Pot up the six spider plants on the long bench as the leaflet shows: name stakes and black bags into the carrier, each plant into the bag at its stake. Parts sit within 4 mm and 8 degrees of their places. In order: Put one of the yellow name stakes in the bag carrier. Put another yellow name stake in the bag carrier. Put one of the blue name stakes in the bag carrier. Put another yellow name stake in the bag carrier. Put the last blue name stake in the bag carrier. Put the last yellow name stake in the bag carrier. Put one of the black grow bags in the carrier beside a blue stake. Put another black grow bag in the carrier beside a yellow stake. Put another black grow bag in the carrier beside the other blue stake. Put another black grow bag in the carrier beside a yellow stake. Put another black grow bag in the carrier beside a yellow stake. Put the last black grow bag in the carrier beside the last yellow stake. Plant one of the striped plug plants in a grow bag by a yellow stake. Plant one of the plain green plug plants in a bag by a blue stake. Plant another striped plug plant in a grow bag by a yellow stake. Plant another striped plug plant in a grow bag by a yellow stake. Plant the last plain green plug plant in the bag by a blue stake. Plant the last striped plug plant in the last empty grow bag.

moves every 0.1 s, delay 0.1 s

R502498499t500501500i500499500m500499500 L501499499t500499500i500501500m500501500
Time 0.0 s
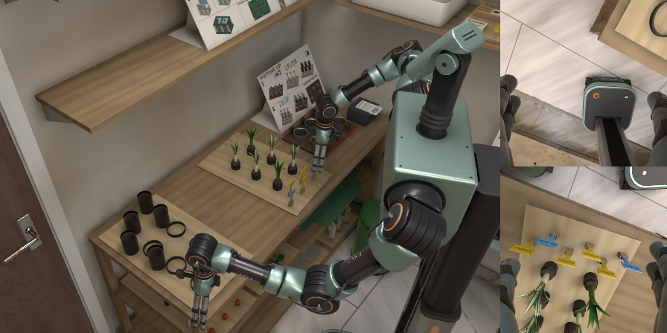C541 R566796602500600500475500403126t500425646i512574647m488574647e630690604 L468796440500600500525500597126t500575645i512426647m488426647e544750421

R501499499501502500500t500509500i500491500m500491500 L504499500501501500500t500491500i500509500m500509500
R499500498502505501500t500512500i500488500m500488500 L508497501503502500500t500488500i500512500m500512500
R497502497503510502500t500511499i500489499m500489499 L515496503505503501500t500489500i500511500m500511500
R496504497504514502500t500508499i500490499m500490499 L521495504506505501500t500492500i500511500m500511500
R494506496505517503500t500506500i500489500m500489500 L526494506508507501500t500494500i500511500m500511500
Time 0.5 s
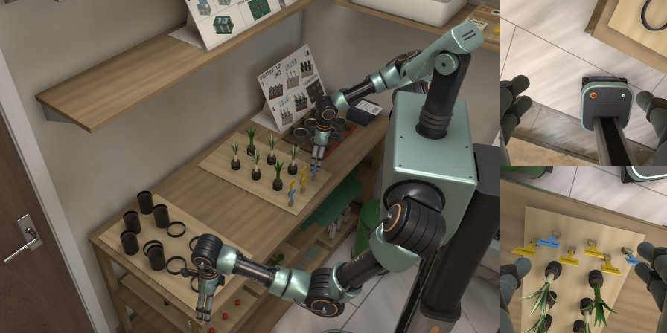C541 R564797602499600503465502406105t500438645i512560647m488560647e634698602 L472795442499600505528495596106t500562646i512439647m488439647e547752420

R494507496506518503500t500506500i500488500m500488500 L529493507510507501500t500494500i500511500m500511500
R494507496505518503500t500506500i500488500m500488500 L531494507510508500500t500494500i500511500m500511500
R492507496505518503500t500507500i500488500m500488500 L531494508510508500500t500493500i500511500m500511500
R492507497505518503500t500508500i500488500m500488500 L531493508510508501500t500492500i500511500m500511500
R493506497505518503500t500509500i500488500m500488500 L531493508510508501500t500492500i500512500m500512500
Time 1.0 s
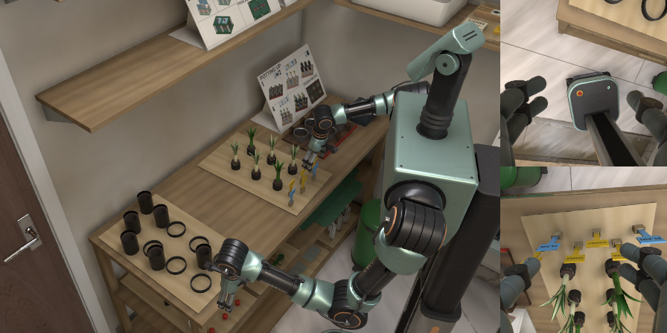C541 R560802601496599513435508424077t500448646i512542647m488542647e639719591 L488792447499597523542480589079t500552646i512456647m488456647e561758415

R493506496506518503500t500509500i500488500m500488500 L532493508511509501500t500491500i500512500m500512500
R493507496506517503500t500509500i500488500m500488500 L531493507511509501500t500491500i500505500m500505500
R492507496505518503500t500509500i500488500m500488500 L532492507510508500500t500491500i500504500m500504500
R492506496505518503500t500512500i500488500m500488500 L532492508510508500500t500489500
R492506495505518503500t500512500i500495500m500495500 L532493508511508500500t500497499i500505499m500505499
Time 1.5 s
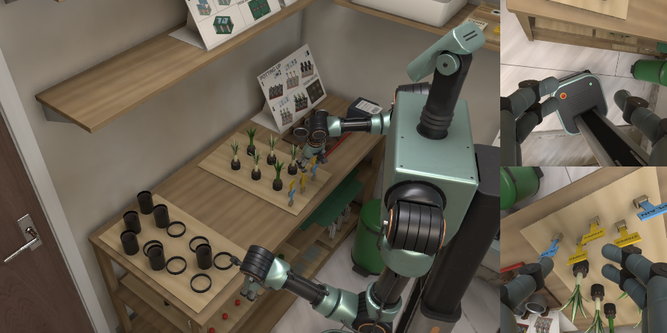C541 R555806600497597524413509452045t500462646i512524647m488524647e636736579 L506787452503591541556465575054t500539646i512468647m488468647e575760409

R492506496505518502500t500512500i500495500m500495500 L531492507511508501500t500489498i500511498m500511498
R492506496506518502500t500512500 L531491507511508501500t500496499i500503499m500503499
R491506495506518502500t500503499i500496499m500496499 L532492508511508500500t500489498i500505499m500505499
R491506495506517502500t500511496i500490497m500490497 L532492507511508500500t500501501i500494501m500494501
R491506496506518502500t500503499i500498499m500498499 L533491507511508501500t500503501i500495501m500495501
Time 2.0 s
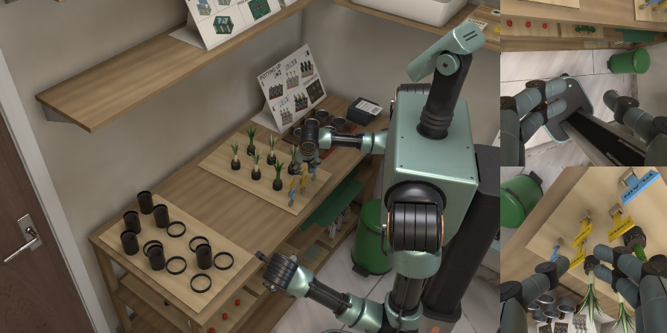C541 R551810598504594533401509485023t500477645i512517646m488517646e628749566 L523783457509582557567452558035t500527644i512475646m488475646e589760402

R491506496506518502500t500509498i500495499m500495499 L533491507511508501500
R492505496506518502500t500499502i500505502m500505502 L533491507511508500500
R491505497507518502500t500500501i500501500m500501500 L533490507511508500500
R491505497507517502500t500497502i500504501m500504501 L533490507511507501500
R490505497506517502500 L534490506511508501500
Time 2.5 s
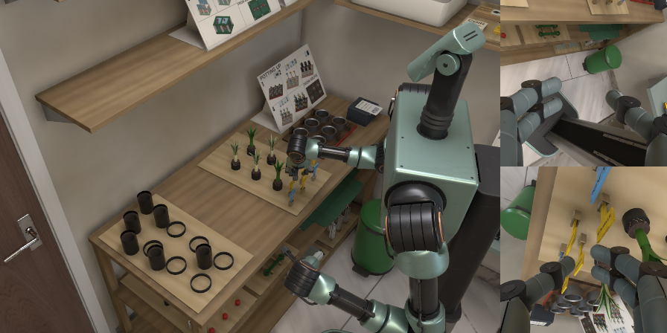C541 R545814597513590541402505521015t500483645i512515646m488515646e616756554 L541778461517569571574444536044t500531645i512470647m488470647e603757396

R491505498506518503500 L534490505511508501500
R491505499506518503500 L531490504510507500500
R491504499505516502500 L527491503508506500500
R492503499505514502500 L522493502506505500500
R495502500504510502500 L515495501505504500500
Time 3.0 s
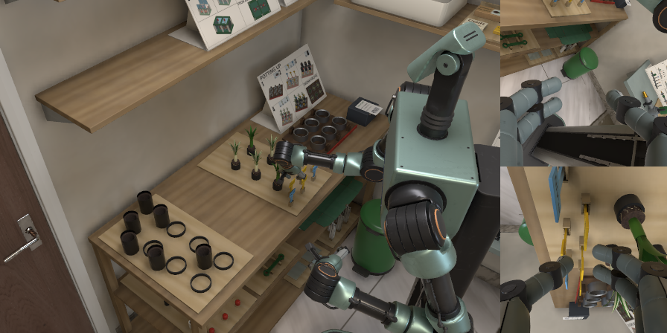C541 R540817596524586544414497551019t500481646i512517646m488517646e603757548 L558773464526556579578440516044t500531645i512470647m488470647e616751393

R498501500502505501500 L509496501
hold
hold
R501499500500500500500 L501500499
hold
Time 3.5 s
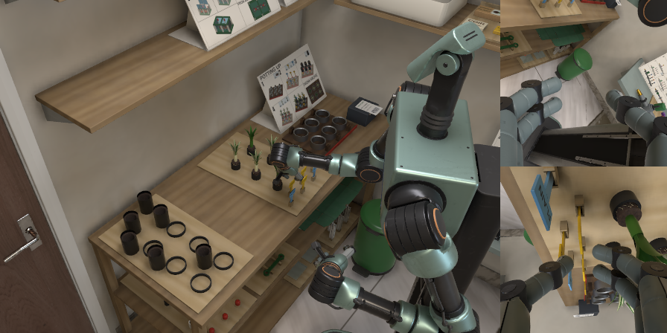C541 R539817596526585545418495557019t500481646i512517646m488517646e599757546 L561771465528553580579440512044t500531645i512470647m488470647e619750393

R501500499t500501500
R502505499t500505498i500497499m500497499
R503510498t500501500i500501500m500501500
R502513499t500505498i500497499m500497499
R501514500t500502501i500497501m500497501
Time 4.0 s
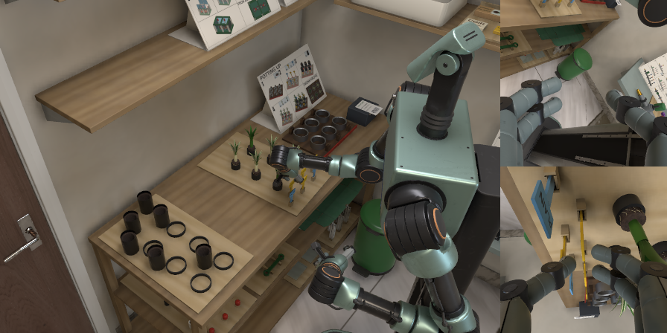C541 R540820596526585545418495557015t500484645i512516646m488516646e599757546 L561771465528553580579440512044t500531645i512470647m488470647e619750393

R501513499t500503501
R500509499t500502501i500497501m500497501
R500504499t500504500i500495500m500495500
Rt500505500i500494500m500494500
Rt500505500i500494500m500494500
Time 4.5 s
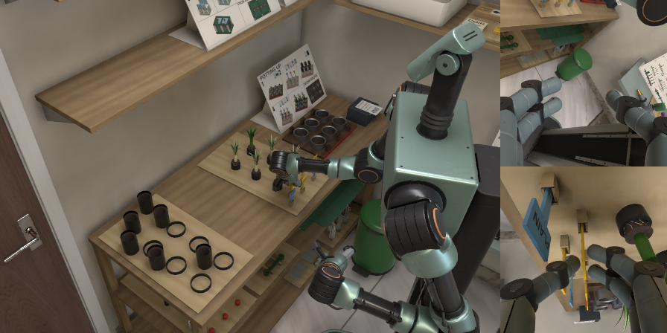C541 R539826596526585545418495557005t500489645i512511647m488511647e597757545 L561771465528553580579440512044t500531645i512470647m488470647e619750393

Rt500505500i500494500m500494500
Rt500506498i500495498m500495498
Rt500515491i500488493m500488493
Rt500524485i500481489m500481489
Rt500525484i500480489m500481489
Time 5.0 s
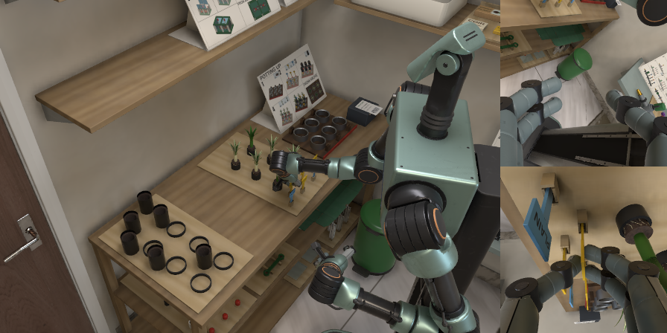C541 R539826596526585545418495557000t500492645i512507646m488507646e598757545 L561771465528553580579440512044t500531645i512470647m488470647e619750393

Rm500480490
hold
R502499499
R502498499
hold
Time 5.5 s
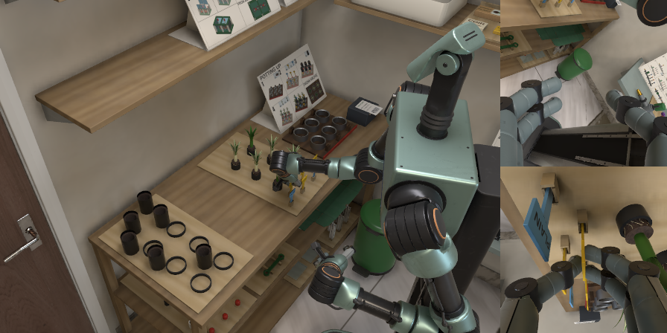C541 R540826596526585545418495557000t500493645i512507646m488506646e598757545 L561771465528553580579440512044t500531645i512470647m488470647e619750393

hold
R501498500
R501490499
R501481499
R502474500
R503469502
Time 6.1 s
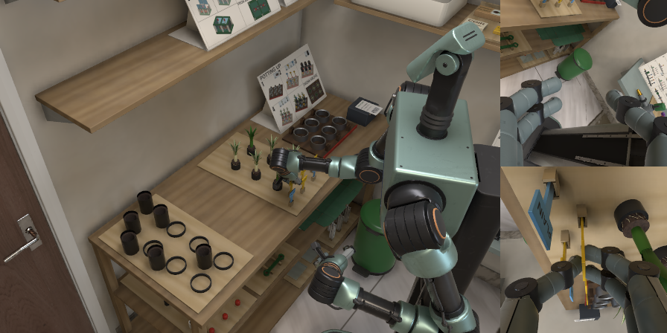C541 R540822596526585545418495557000t500493645i512507646m488506646e599757546 L561772465528553580579440512044t500531645i512470647m488470647e619750393

R506468506
R510470510500501499500
R516472519
R520476526500502499500
R523481534500502499500
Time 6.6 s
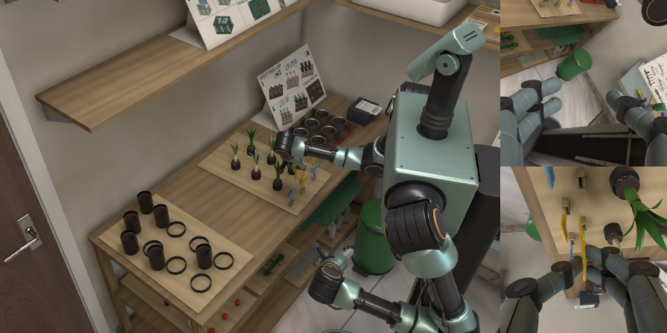C541 R544805601527585545418495558000t500493644i512507646m488507646e605756553 L561772464528553580579440512044t500531645i512470647m488470647e619750393

R525485541500502498500
R521488544500502499500
R516491541500502499500
R511494532
R507496521
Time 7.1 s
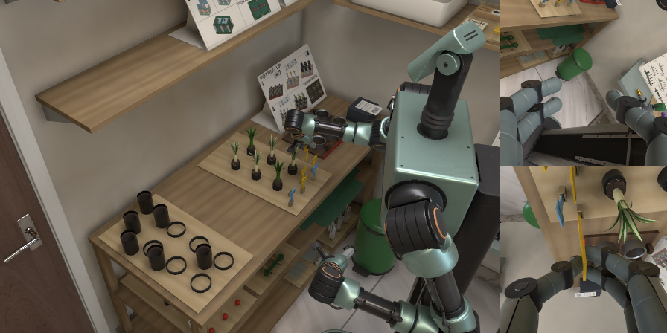C541 R555798623530585544420497561000t500493644i512507646m488507646e613746573 L561771465528553580579440512044t500531645i512470647m488470647e619750393

R504497510
hold
R500498499501500501500
hold
R501499499
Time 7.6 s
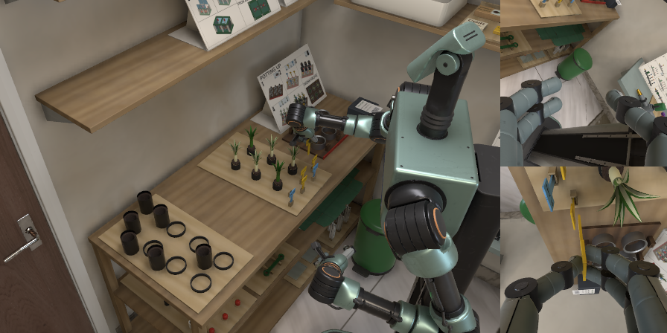C541 R557797629530585544421497561000t500493644i512507646m488507646e614743577 L561771465528553580579440512044t500531645i512470647m488470647e619750393

hold
hold
B500497500
B501489500
B503477500
R501501503499500500500 B504466499
